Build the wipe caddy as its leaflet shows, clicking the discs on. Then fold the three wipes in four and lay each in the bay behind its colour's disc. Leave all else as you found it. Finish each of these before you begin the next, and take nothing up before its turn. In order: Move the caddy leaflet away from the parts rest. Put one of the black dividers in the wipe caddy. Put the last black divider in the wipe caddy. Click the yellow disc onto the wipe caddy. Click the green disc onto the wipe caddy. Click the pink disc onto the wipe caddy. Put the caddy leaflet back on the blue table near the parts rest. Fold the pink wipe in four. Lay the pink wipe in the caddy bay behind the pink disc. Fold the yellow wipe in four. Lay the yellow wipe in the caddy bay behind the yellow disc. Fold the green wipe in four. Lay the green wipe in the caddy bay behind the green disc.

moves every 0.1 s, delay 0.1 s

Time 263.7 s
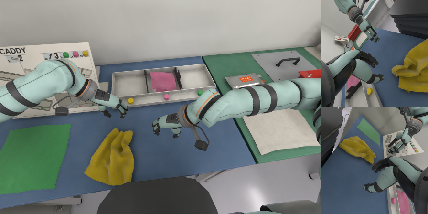C554 R508614299500600500403500526046t513510605i520568605m505568606e608563298 L463608314500600500400500493031t513482605i520439605m505439605e387572272

B498522580
B498522579
B498521577
B498520573
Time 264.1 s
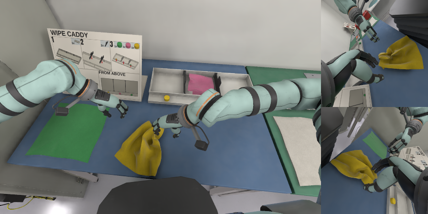C554 R508614299500600500403500526046t513510605i520568605m505568606e608563299 L463608314500600500400500493031t513482605i520439605m505439605e388572272

B498519569
B498518565
B498516560
B499514553
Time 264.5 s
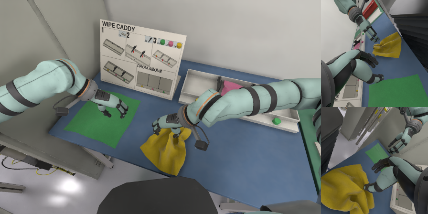C554 R508614299500600500403500526046t513510605i520568605m505568606e607563300 L463608314500600500400500493031t513482605i520439605m505439605e387572271

B499513547
B499511540
B499509532
B500507525
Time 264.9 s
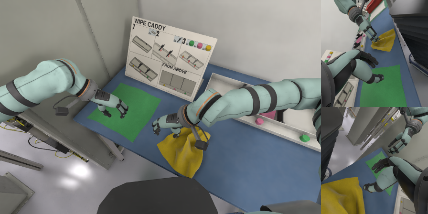C554 R508614300500600500403500526046t513510605i520568605m505568606e604563302 L463608314500600500400500493031t513482605i520439605m505439605e385572269

B500505517
B500502508
hold
hold
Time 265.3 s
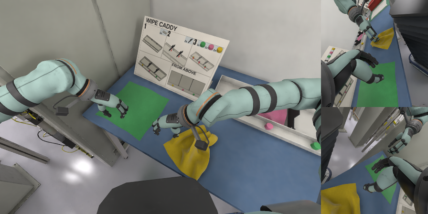C554 R508614300500600500403500526046t513510605i520568605m505568606e604563302 L463608314500600500400500493031t513482605i520439605m505439605e385572269

hold
hold
hold
R502505499500493500500
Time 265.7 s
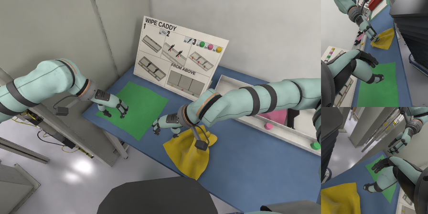C554 R508614300500600500403500526046t513510605i520568605m505568606e604563302 L463608314500600500400500493031t513482605i520439605m505439605e385572269

R505511500500485500500
R508516500500478500500
R510520500500474500500
R510521501500472501500
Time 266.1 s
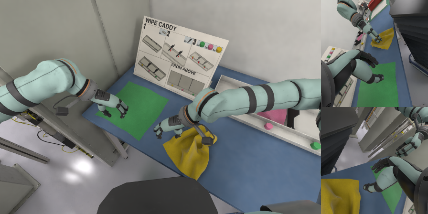C554 R512623300500600499401500490046t513510605i520568605m505568606e605562301 L463608314500600500400500493031t513482605i520439605m505439605e385572269

R510521501500471501500
R510522501501471500500
R509522500501472500500
R507524500500478500500
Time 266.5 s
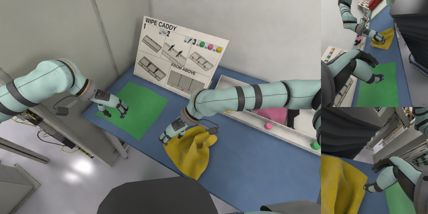C554 R516632301499600500412499453046t513510605i520568605m505568606e603565302 L463608314500600500400500493031t513482605i520439605m505439605e385572269

R505525500500486500500
R503521499501493500500
R501516499
R500508499
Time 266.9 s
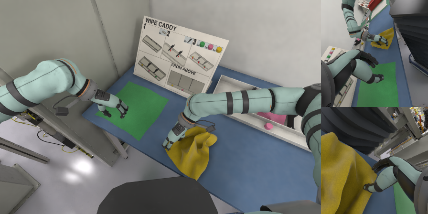C554 R517642301499600500419499442046t513510605i520568605m505568606e600572301 L463608314500600500400500493031t513482605i520439605m505439605e385572269

R500502499500500500500
hold
Rm500501500
hold
R501500499
R500501499
R500501499m500501500
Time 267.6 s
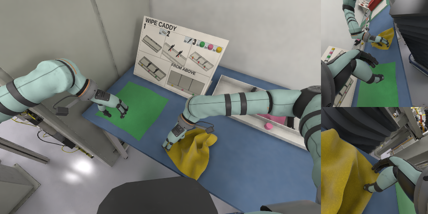C554 R517643301499600500419499442046t513510604i520568605m505568605e600572302 L463608314500600500400500493031t513482605i520439605m505439605e385572269

hold
R501502499
hold
Rm500502500
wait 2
Rt500506500i500494500m500495500
Rt500511500i500489500m500489500
Rt500512500i500488500m500489500
Rt500502500i500488500m500488500
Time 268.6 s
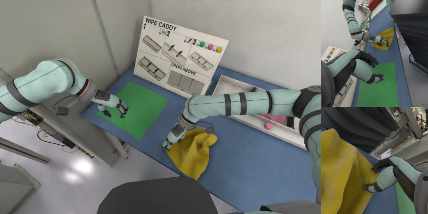C554 R517642301499600500419499442037t512512605i520562606m505562605e600572302 L463608314500600500400500493031t513482605i520439605m505439605e385572269

Rt500499500i500487500m500488500
Rt500503499i500495499m500496500
Rt501515498i499493498m500498499
Rt502528493i498487495m500493496
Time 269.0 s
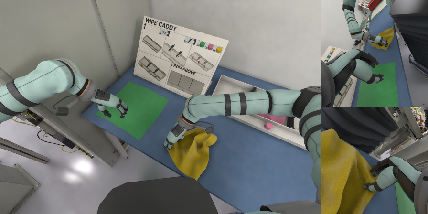C554 R517642301499600499419499442030t512513605i521558606m505553605e601573302 L463608314500600500400500493031t513482605i520439605m505439605e385572269

Rt503533490i498483495m499489495
R501501499t503529490
Ri499491497m499493497
R500501499t502514494i498490497m500492497
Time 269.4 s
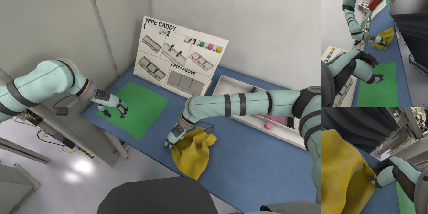C554 R517643301499600499419499442000t514536600i519548603m504547602e600573301 L463608314500600500400500493031t513482605i520439605m505439605e385572269

hold
Rt502515494i498489497m500491497
Rt502516493i499488496m500490496
R500502500t502517492m499489496
